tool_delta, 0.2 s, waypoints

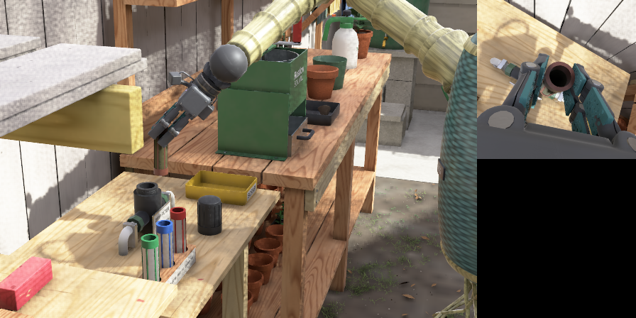R -177 498 1576, -68 73 4, 6 0 100, 33. Camera 731, 0 34 94, 100 -1 0

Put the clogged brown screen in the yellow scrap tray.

R476545484495500506494
